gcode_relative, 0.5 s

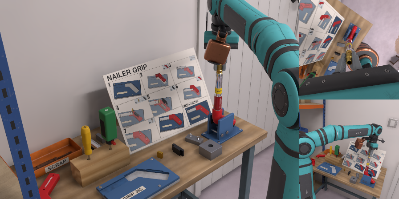R 480 320 1056, 0 0 -100, 35 -94 0, 18. Base. Camera -683 -73 1615, 75 44 -49, 48 -87 -4

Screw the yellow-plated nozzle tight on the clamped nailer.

G91 G1 X0.0 Y-0.5 Z-0.1 A-0.1 B-0.1 C-57.5 S0.2
